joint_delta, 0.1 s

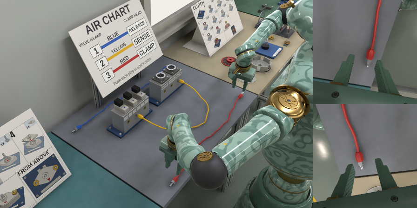R joints 96 42 -111 125 -136 97 -40, 372 -189 66, 3 -14 -99, 99 13 1, 40. L joints 107 84 -124 127 97 -87 162, 337 394 64, 1 8 -100, -100 1 -1, 40. Torso joints 323. Base. Camera -86 1030 1043, 47 -59 -66, -79 -62 0

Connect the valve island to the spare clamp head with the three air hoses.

R491516500519489508541500 L494522498508497495529500 B500500500
